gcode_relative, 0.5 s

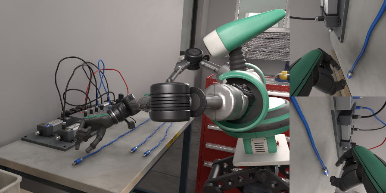R 522 -165 47, -3 -77 -64, 100 -3 0, 15, tips 15 26 124, 15 69 126, 6 43 74, -10 40 66, -21 39 59. L 545 386 47, 2 76 -65, -100 2 -1, 16, tips 15 -26 124, 15 -68 125, 6 -44 75, -10 -40 66, -21 -39 59. Base. Camera 43 1060 413, 38 -90 -21, -92 -40 5

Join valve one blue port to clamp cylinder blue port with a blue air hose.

T1 G91 G1 X1.0 Y-0.2 Z-9.6 A-1.0 B0.2 C0.4 S14.9
T2 G91 G1 X0.8 Y1.5 Z-9.9 A0.8 B0.6 C-0.5 S15.2
